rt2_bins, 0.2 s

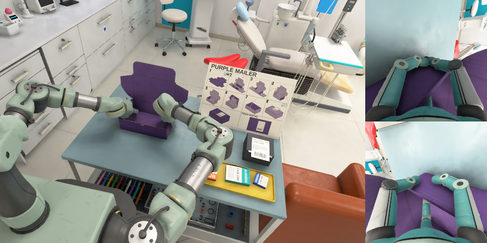R 697 -153 45, 60 -4 -80, -66 55 -52, 30, tips 0 -23 145, 20 11 144, -20 12 145. L 715 75 30, 74 5 -67, 60 39 70, 4, tips 0 11 144, 5 2 139, -13 -5 143. Base. Camera -115 -286 809, 72 7 -69, 18 -98 9

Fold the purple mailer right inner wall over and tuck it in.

0 129 128 125 127 120 128 210 128 126 129 131 130 129 124 129 130 128 128 128 128 128 128 233 128 128 128 128 128 128 128 128 128 128 128 128
